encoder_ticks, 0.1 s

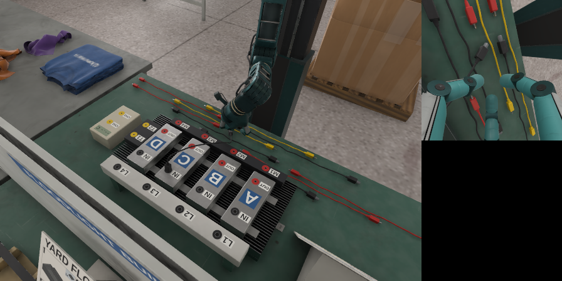R joints -22 -8 113 -33 -110 -130, 255 23 90, -44 -7 -90, -63 73 25, 27, tips 0 -22 153, 19 11 153, -19 11 153. Torso joints 811. Base. Camera 890 317 769, -56 -37 -74, -57 82 3
1801,1955,3330,1668,801,573,27,0,-22,153,19,11,153,-19,11,153,811,0,0,2048

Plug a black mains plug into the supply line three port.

1748,1978,3215,1640,830,462,27,0,-22,152,19,11,153,-19,11,153,811,0,0,2048
